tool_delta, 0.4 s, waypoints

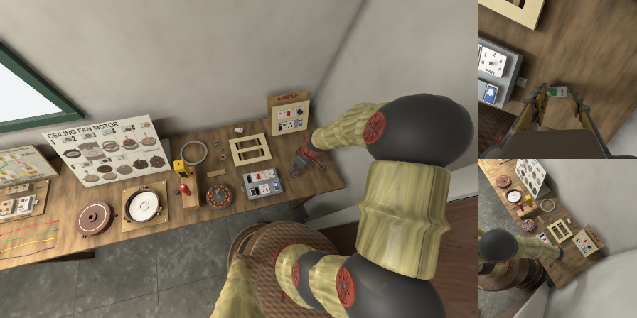R 286 865 341, 0 100 -1, 76 0 65, 44. Camera 908, 0 91 42, 100 0 0

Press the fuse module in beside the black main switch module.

R500499494499501500490
